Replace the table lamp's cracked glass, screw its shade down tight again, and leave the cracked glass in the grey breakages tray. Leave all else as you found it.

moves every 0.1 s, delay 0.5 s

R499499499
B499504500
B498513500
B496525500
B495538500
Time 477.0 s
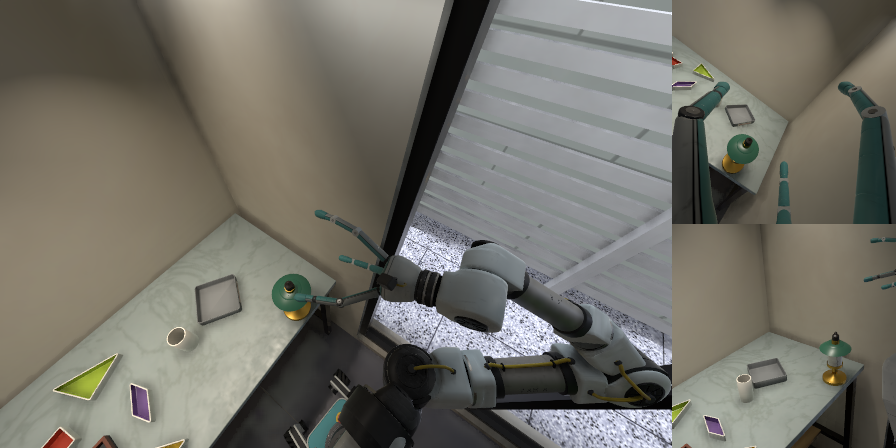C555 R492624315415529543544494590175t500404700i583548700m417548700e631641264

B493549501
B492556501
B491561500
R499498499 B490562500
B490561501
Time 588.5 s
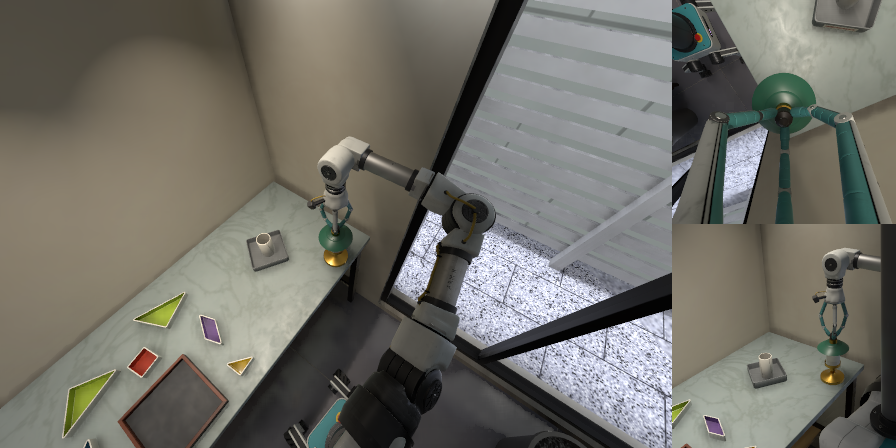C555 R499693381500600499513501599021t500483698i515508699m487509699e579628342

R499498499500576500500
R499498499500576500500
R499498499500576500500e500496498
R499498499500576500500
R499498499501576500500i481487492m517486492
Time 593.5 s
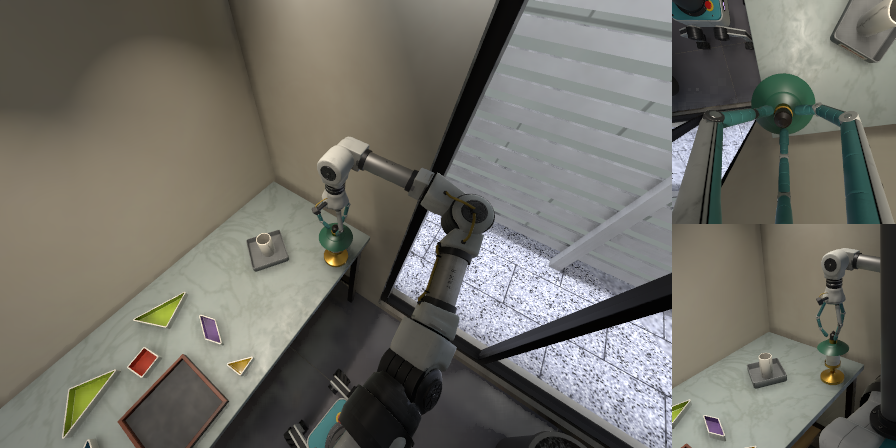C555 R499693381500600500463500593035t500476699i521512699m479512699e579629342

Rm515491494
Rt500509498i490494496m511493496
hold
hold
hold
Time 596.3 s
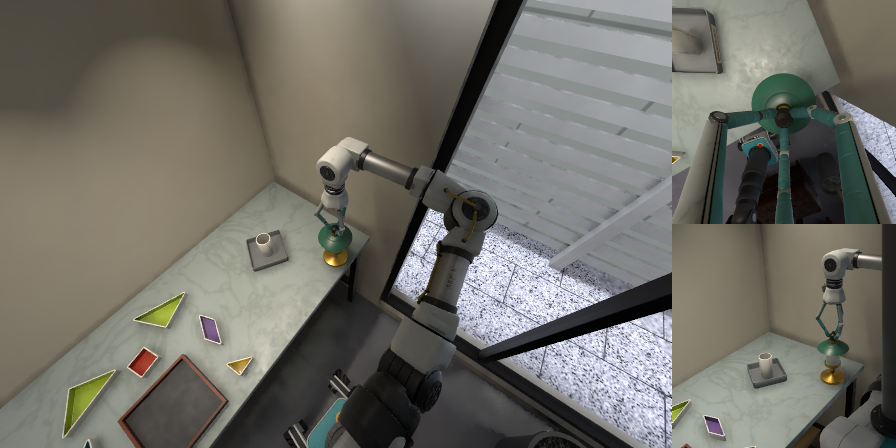C555 R498693381500600500598499478021t500483698i514508699m485509699e578624340

R498497499501576500500
R499497499501576500500
R499497499500576500500e497490496
R499497499500576500500
R499497499500576500500m515486493
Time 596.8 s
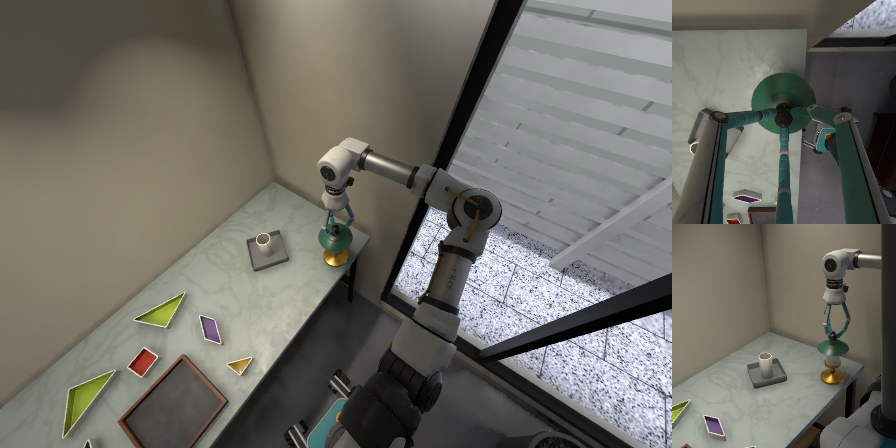C555 R498693380500600499530499405021t500482698i515508699m486509698e578621339

R499497499500576500500e495487495
R500497499500575500500
R500497499500572500500t500510497i487493495m511490495
R500497499500552500500t500504499i496498499m504497499
R500497499501526500500t500499500i501500500m500501500
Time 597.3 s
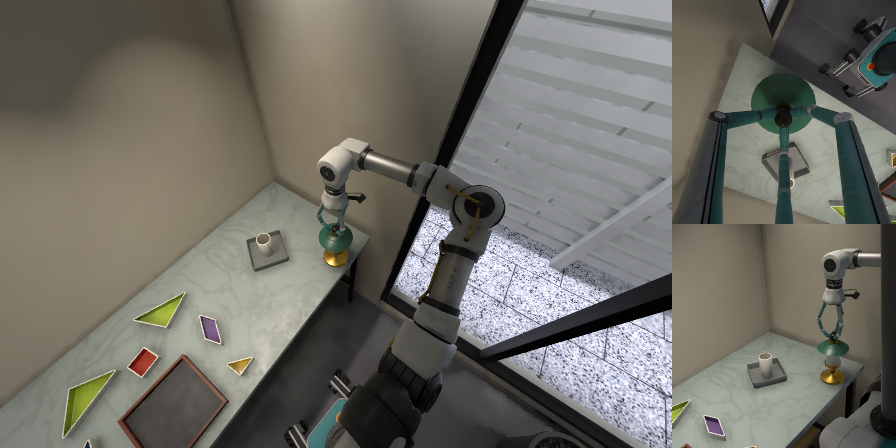C555 R498693380500600500433500426021t500482698i515507699m486509698e577616337

R500497498501489500500i501501500m499501500e503508504
R500498498500459500500t500499500i502501500m498501500
R500499498500439500500t500499500i502501500m498501500
R501499499500430500500t500497500i503502500m497501500
R500499499500427500500i502501500
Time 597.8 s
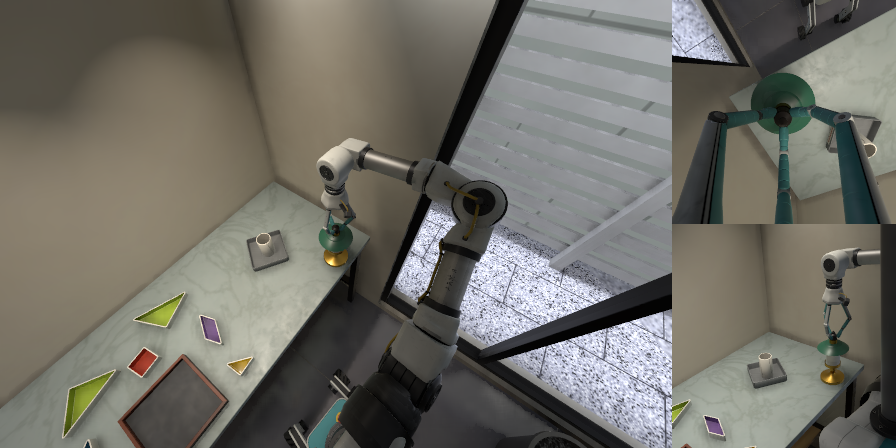C555 R498693381500600500400500508023t500480699i515507699m485509699e574609334

R501499499500426500500i502501500m498501500e505519508
R500499498500425500500i502502500m498502500
R500499498501425500500t500499500
R500498498501425500500i502502500m498501500
R500498498501425500500m499501501e502515507
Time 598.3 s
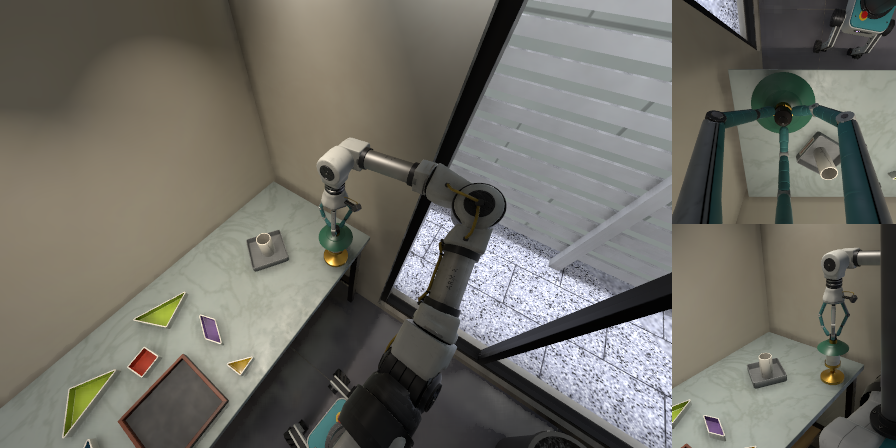C555 R498693381500600500414500449031t500477699i519509699m482510699e576613336

R500498499500425500500t500499501
R500499499500426500500
R500499498500426500500
R500498498500426500500
R500499498501425500500e501512505
